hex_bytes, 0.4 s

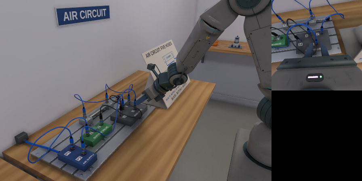R 21 421 831, -61 70 38, 54 0 84, 26. Base. Camera 516, 0 41 91, 100 0 0

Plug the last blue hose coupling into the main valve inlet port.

8F989D493922955702670800800800
